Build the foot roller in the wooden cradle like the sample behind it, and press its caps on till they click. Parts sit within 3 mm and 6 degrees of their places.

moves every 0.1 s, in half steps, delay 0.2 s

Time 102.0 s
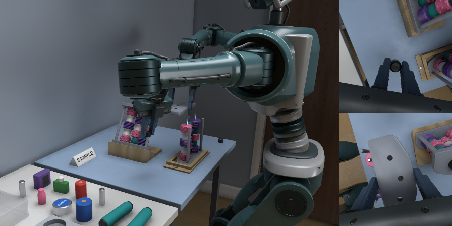C516 R516582545489597476410500543065e546521628 L486595509485596522582500557020e488533423

R525504487
R511508494
R503512497
R500518500
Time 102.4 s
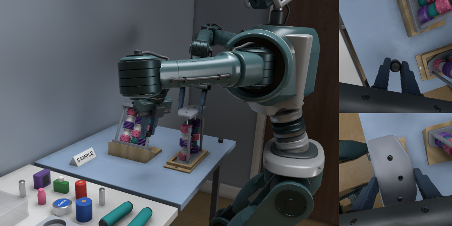C516 R522583540489597476410500543065e544521626 L486595509485596522582500557020e488533423

R500522500
R500526500
R500528500500500500510e496510496
R500520500500500500509
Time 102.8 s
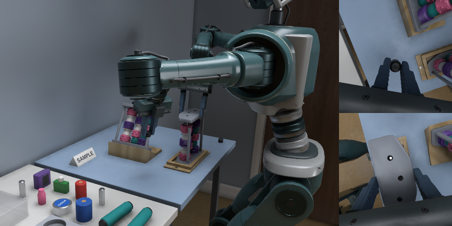C516 R523587540489597476410500543065e544523626 L486595509485596522582500557020e488533423

hold
hold
hold
hold
